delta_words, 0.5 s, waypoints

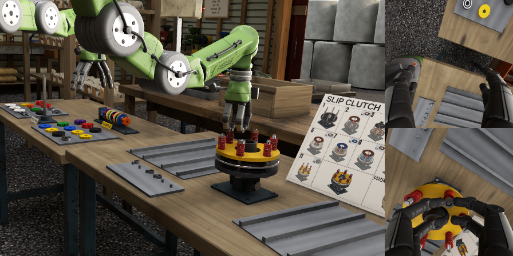R 140 272 1176, 0 100 0, 36 0 93, 14, tips 19 -15 131, 18 15 131, -18 10 129, -18 -10 129. L -358 216 1568, 0 100 0, 56 0 83, 126, tips 19 74 147, 18 -74 147, -18 -74 146, -18 74 147. Base. Camera 1250, 1 22 98, 100 -6 0

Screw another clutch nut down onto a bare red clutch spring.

R left 10 near 10 cw 46 close 14t500502499i500495497m500501500r500500500 L right 0t500499501i500501500m500500500r500501499 B500500500
